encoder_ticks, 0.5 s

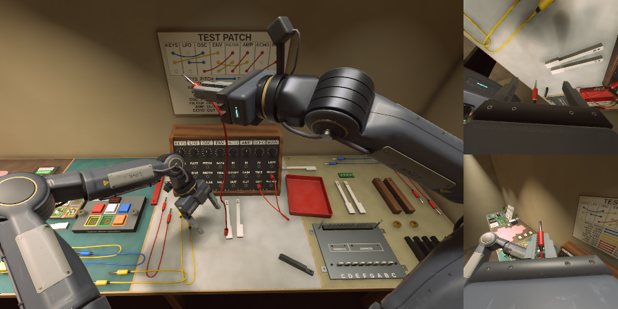R joints 39 35 112 101 112 -37 28, 416 48 580, 55 82 -16, 83 -56 1, 12. L joints 33 55 57 98 145 -65 99, 430 76 127, -26 -46 -85, 87 -49 0, 92. Torso joints 546. Base. Head 0 42. Camera 57 0 747, 74 0 -67, 0 -100 0
2490,2447,3323,3192,3321,1631,2364,12,2419,2674,2694,3162,3693,1313,3171,92,546,0,0,2048,2047,2526

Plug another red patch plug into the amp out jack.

2490,2446,3323,3192,3321,1631,2364,0,2350,2676,2679,3218,3686,1386,3258,104,546,0,0,2048,2045,2526
